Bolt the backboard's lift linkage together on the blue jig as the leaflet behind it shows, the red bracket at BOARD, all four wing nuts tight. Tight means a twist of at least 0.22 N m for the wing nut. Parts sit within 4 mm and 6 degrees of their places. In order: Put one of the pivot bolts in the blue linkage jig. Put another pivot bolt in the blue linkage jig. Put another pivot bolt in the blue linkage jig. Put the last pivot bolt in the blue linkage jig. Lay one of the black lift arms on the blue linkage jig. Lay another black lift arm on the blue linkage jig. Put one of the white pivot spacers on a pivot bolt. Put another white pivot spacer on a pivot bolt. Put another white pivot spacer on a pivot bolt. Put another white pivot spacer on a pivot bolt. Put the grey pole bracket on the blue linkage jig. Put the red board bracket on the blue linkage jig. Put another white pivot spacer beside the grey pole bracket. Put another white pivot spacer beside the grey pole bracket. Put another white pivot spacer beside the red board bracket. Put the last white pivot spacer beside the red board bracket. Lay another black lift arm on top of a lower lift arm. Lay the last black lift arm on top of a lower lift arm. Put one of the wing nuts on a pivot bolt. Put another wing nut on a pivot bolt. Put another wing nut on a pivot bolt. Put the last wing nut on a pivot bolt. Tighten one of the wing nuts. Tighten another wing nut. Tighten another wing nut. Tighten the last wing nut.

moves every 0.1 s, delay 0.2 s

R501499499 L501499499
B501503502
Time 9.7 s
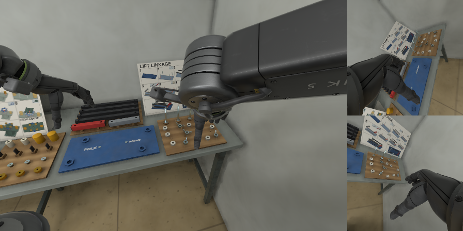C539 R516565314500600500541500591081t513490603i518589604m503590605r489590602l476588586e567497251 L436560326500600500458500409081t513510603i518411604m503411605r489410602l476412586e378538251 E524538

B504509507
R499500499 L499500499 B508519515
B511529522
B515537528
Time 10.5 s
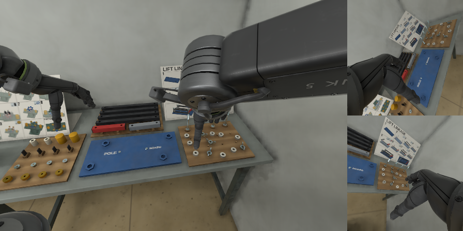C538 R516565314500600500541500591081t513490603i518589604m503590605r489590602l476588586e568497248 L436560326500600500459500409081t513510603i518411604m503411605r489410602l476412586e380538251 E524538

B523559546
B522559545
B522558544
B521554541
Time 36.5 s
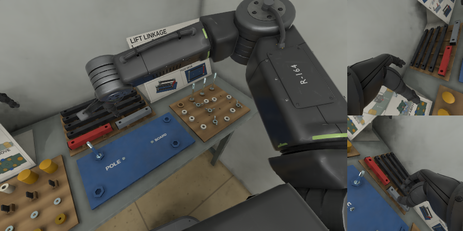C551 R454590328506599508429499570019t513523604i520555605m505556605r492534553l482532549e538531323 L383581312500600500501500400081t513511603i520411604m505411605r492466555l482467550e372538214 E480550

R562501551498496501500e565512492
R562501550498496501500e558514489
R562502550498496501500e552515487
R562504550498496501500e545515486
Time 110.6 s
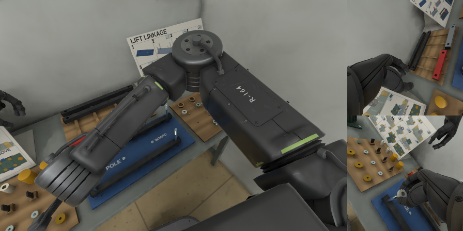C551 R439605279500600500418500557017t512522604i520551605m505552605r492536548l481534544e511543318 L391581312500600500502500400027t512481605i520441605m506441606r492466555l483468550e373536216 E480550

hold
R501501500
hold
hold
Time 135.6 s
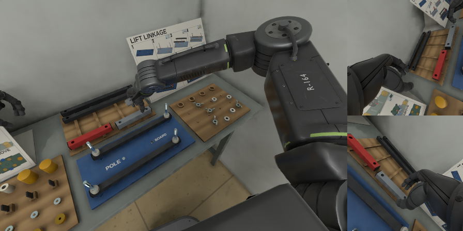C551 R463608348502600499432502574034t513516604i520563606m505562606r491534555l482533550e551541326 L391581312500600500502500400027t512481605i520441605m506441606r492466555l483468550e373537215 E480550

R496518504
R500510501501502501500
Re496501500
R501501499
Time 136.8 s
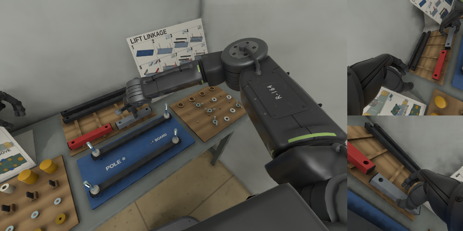C551 R456623353501600500441500581034t513516604i520563606m505562606r491534556l482533550e540551327 L391581312500600500502500400027t512481605i520441605m506441606r492466555l483468550e373537215 E480550

R502508499
R501504499
hold
hold
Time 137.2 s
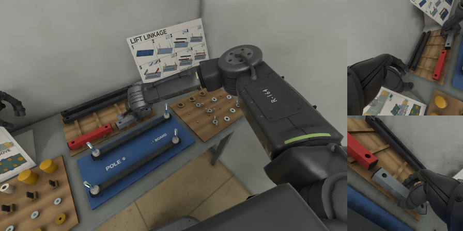C551 R456629352501600500441501581034t513516604i520563606m505562606r491534556l482533550e540555327 L391581312500600500502500400027t512481605i520441605m506441606r492466555l483468550e373537215 E480550

hold
Rt500502500i500495499m500496499
R501500500t500504500i500493499m500494499
hold
Rt500503500i500495500m500495500
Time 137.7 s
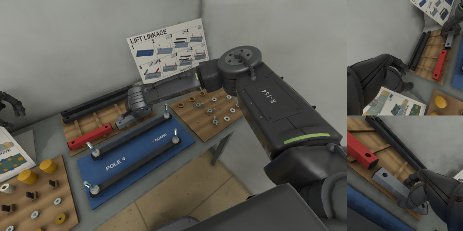C551 R456629352501600500441500581031t513517604i520561605m505561605r491534556l482533550e540555327 L391581312500600500502500400027t512481605i520441605m506441606r492466555l483468550e373537215 E480550

Rt500503500i500496500m500496500
Ri500496500m500496500
Rt500501500i500499500m500499500
Rt500508499i500497499m500497499r500500499l501500499
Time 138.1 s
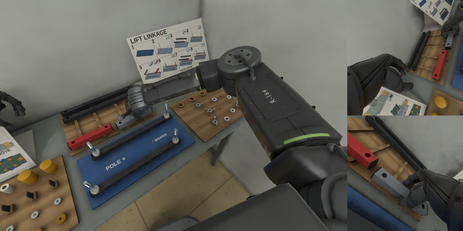C551 R456629353501600500441500581023t513520604i520555605m505555605r491534556l482533550e540555327 L391581312500600500502500400027t512481605i520441605m506441606r492466555l483468550e373537215 E480550

Rt501514496i499494498m500494497r500500497l501500498
Rt501516496i499493498m500493497
Rt501517496i499492498m500492497l501500498
Rt501516496r500500498l501500498
R501491498500498500500r500500498
R500477496500493500500r500500498l500500498e505484500 Le500500502
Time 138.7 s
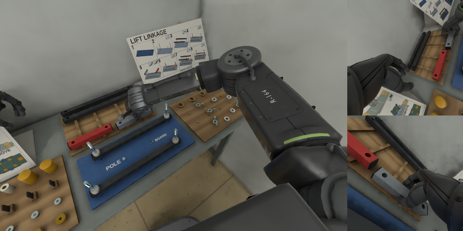C551 R456629353501600500441500581021t513521604i520554605m506554605r491533553l482533548e540555327 L391581312500600500502500400027t512481605i520441605m506441606r492466555l483468550e373537215 E480550

R498465490500488501500e508475500
R495460482500482500500m499492497r500500498l500500498
R492461474500479500500
R489465467500477500500
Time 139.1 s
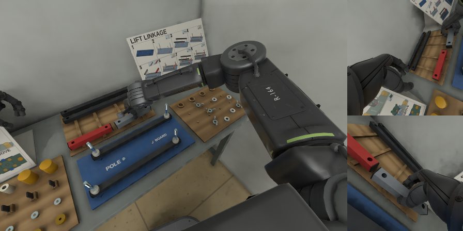C551 R456623351501600500436500577020t513521604i520554605m506554605r492533551l482533546e541551327 L391581312500600500502500400027t512481605i520441605m506441606r492466555l483468550e373537215 E480550

R488470463500477500500r500501498l500501499
R487474460500477500500
R486476459499477500500
R485479457499477500500e490486497
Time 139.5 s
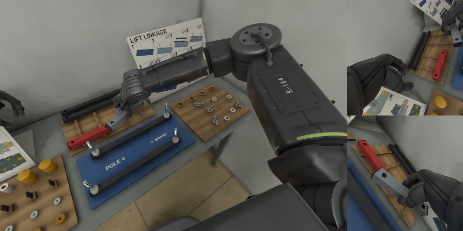C551 R452611342501600501419500558020t513521604i520554605m505554605r492533549l482533544e543543326 L391581312500600500502500400027t512481605i520441605m506441606r492466555l483468550e373537215 E480550

R485481456499476500500
R485483455500476500500
R485485455500476500500
R485486455500477500500
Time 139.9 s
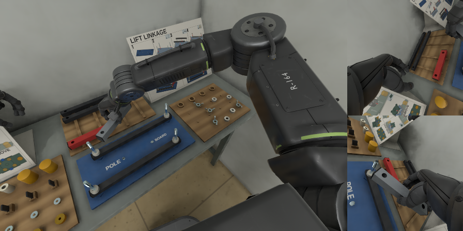C551 R447604328501600501406501535020t513521604i520554605m505554605r492534548l482534544e541538325 L391581312500600500502500400027t512481605i520441605m506441606r492466555l483468550e373537215 E480550

R485488454499477500500
R485490454499477500500
R485493454499477500500e477502496
R485496454500477500500e476504496
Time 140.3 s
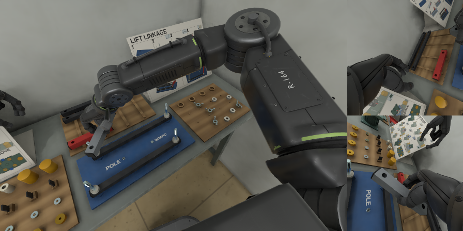C551 R441600313501600501400501508020t513521604i520554605m505554605r492534548l482534544e536536324 L391581312500600500502500400027t512481605i520441605m506441606r492466555l483468550e373537215 E480550

R487501459500479501500e477507496
R491509470499484501500e482513498
R495511482499489501500e488512499
R498508491e494509500
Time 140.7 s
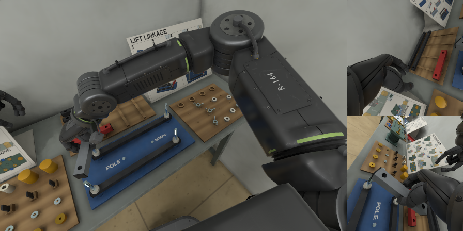C551 R436599298501600501402501481020t513521604i520554605m505554605r492534548l482534544e528537323 L391581312500600500502500400027t512481605i520441605m506441606r492466555l483468550e373537216 E480550

R500503496500498500500
R501500498
hold
hold
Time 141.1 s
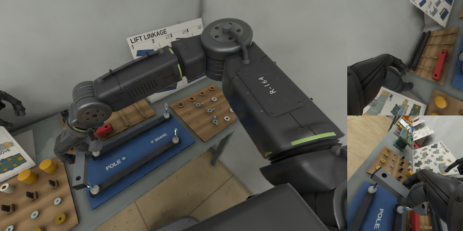C551 R434602293500600501404500472020t513521604i520554605m505554605r492534548l482534544e525540323 L391581312500600500502500400027t512481605i520441605m506441606r492466555l483468550e373537216 E480550

hold
hold
R502499500
hold
hold
R502499499
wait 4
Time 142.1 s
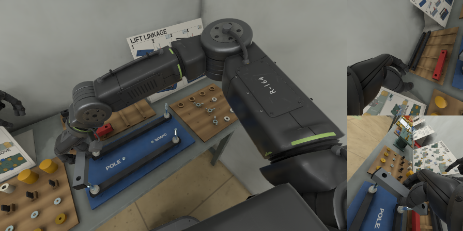C551 R435602293501600501404501472020t513521604i520554605m505554605r492534548l482534544e525540323 L391581312500600500502500400027t512481605i520441605m506441606r492466555l483468550e373537216 E480550

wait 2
R501503500499500500500t502516495i499491497r500501499l500501499
R501507500
R501509500498499501500
R502508500499499501500
R502508500
R502507499i499492498m500493498r500501500
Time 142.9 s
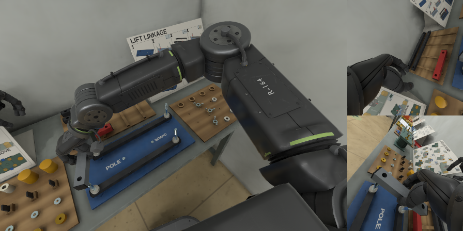C551 R434604294501600499404500472020t513521604i520554605m505554605r492535547l482535543e525542323 L391581312500600500502500400027t512481605i520441605m506441606r492466555l483468550e373537216 E480550

R501505499
hold
hold
hold
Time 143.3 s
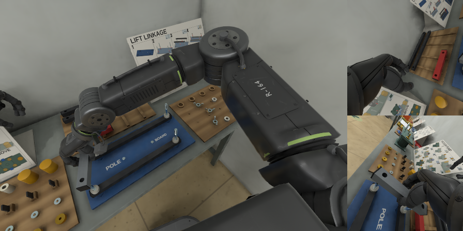C551 R435607294500600499404500471020t513522604i520554605m506555605r492536547l482535543e525544324 L391581312500600500502500400027t512481605i520441605m506441606r492466555l483468550e373537216 E480550

R502511499
R502523499
R501531499
R501531499e493517499
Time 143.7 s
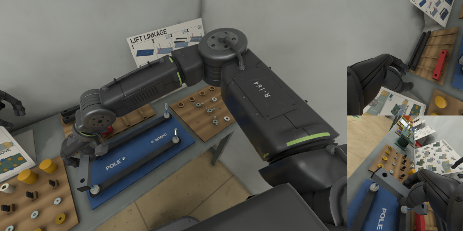C551 R434608294500600499404500471020t513522604i520554606m506555606r492536547l482535543e525545324 L391581312500600500502500400027t512481605i520441605m506441606r492466555l483468550e373537216 E480550

R501525499e495511499
R502518499e496508499
R502510499
hold
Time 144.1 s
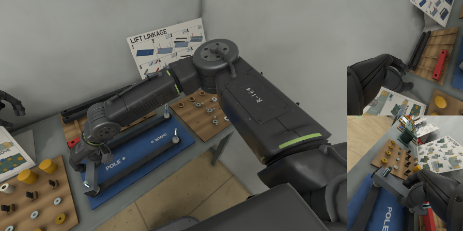C551 R434618294500600499404500471020t514522604i520554606m506555606r492536547l482535543e523550323 L391581312500600500502500400027t512481605i520441605m506441606r492466555l483468550e373537215 E480550

hold
hold
Rt501508498i499495498m499496498
R501499499t500499500i500499500m500499500
R501498499i500501500m500501500
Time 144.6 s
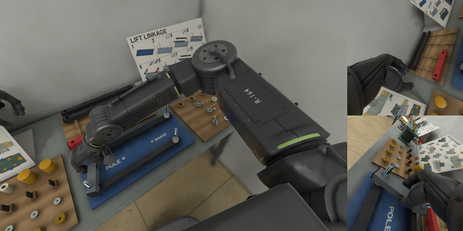C551 R435620294500600499404500471020t514522604i520554606m506555606r492536547l482535543e523551323 L391580312500600500502500400027t512481605i520441605m506441606r492466555l483468550e373537216 E480550

R501494499500501500500t500499500i500502500m500502500
R501481500500505500500t500499500i500503500m500503500
R500465503500511500500t500498500i500503500m500503500
R496454511500521500500t500494500i500507500m500507500r500500501l500499503
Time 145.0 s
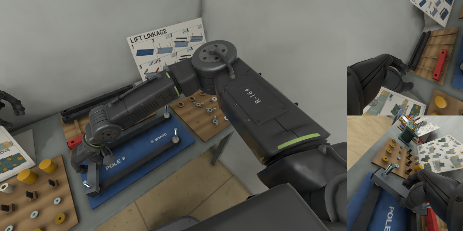C551 R435620294500600499404500471024t513519604i520556606m506556606r492536547l482535543e523551323 L391581312500600500502500400027t512481605i520441605m506441606r492466555l483468550e373537216 E480550

R491452521500530500500t500496500i500505500m500505500r500498505
R485459533501535500500t499499500l500499505
R480470542501537500500r500499503e487479492
R477484549501538500500r500500502e480489491
